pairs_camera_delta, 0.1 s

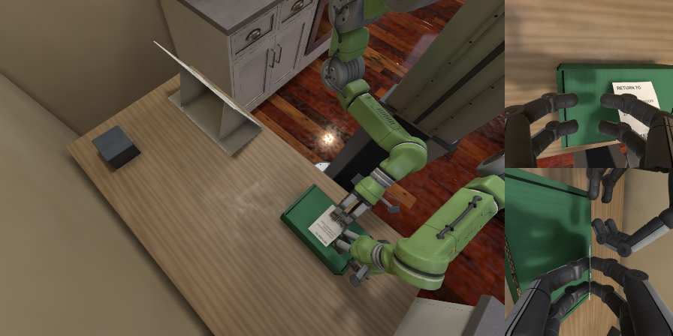R 263 149 685, -59 73 34, -44 6 -89, 0, tips 18 -3 145, 18 7 146, -18 6 146, -18 -5 146. L 278 248 667, -14 28 95, -66 -74 12, 24, tips 19 20 131, 18 -20 130, -18 -20 131, -18 20 131. Base. Camera 1625, 2 -41 -91

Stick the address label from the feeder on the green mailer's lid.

R: position x=+3 y=+4 z=+18 rotation rx=+2.5 ry=+2.5 rz=-1.1 thumb thumb_x=+0 thumb_y=+15 thumb_z=-8 index index_x=+0 index_y=-25 index_z=-15 middle middle_x=+0 middle_y=-24 middle_z=-15 ring ring_x=+0 ring_y=+17 ring_z=-8 | L: position x=-10 y=-10 z=+7 rotation rx=-1.3 ry=+0.6 rz=-0.3 grip=+1 thumb thumb_x=+0 thumb_y=+0 thumb_z=+0 index index_x=+0 index_y=+0 index_z=+0 middle middle_x=+0 middle_y=+1 middle_z=+0 ring ring_x=+0 ring_y=+0 ring_z=+0 | base forward=+0 left=+0 turn_left=+0.0
